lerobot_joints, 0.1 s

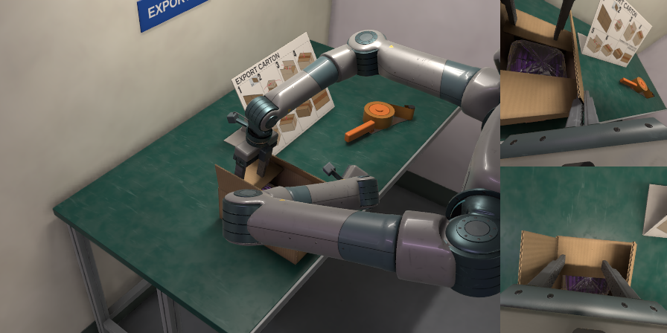R joints 87 22 -102 88 -103 75 80, 689 -99 131, 17 -4 -99, -21 -98 0, 90. L joints 79 7 -115 124 13 -70 140, 478 -174 135, 52 -57 -64, -17 -80 57, 4. Torso joints 742. Base. Camera 98 959 1204, 37 -67 -64, -87 -49 0
{"right_j1.pos": 86.9, "right_j2.pos": 22.4, "right_j3.pos": -102.1, "right_j4.pos": 87.5, "right_j5.pos": -102.6, "right_j6.pos": 74.8, "right_j7.pos": 80.4, "right_grip.pos": 70, "left_j1.pos": 78.5, "left_j2.pos": 6.7, "left_j3.pos": -114.7, "left_j4.pos": 123.7, "left_j5.pos": 12.6, "left_j6.pos": -69.8, "left_j7.pos": 140.2, "left_grip.pos": 3, "t1.pos": 741.8, "forward.pos": 0.0, "left.pos": 0.0, "turn_left.pos": 0.0}

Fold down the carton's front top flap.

{"right_j1.pos": 90.1, "right_j2.pos": 23.1, "right_j3.pos": -100.5, "right_j4.pos": 90.6, "right_j5.pos": -100.2, "right_j6.pos": 77.9, "right_j7.pos": 81.8, "right_grip.pos": 70, "left_j1.pos": 73.5, "left_j2.pos": 12.5, "left_j3.pos": -113.2, "left_j4.pos": 123.7, "left_j5.pos": 3.2, "left_j6.pos": -61.4, "left_j7.pos": 143.4, "left_grip.pos": 0, "t1.pos": 741.9, "forward.pos": 0.1, "left.pos": 0.0, "turn_left.pos": 0.0}
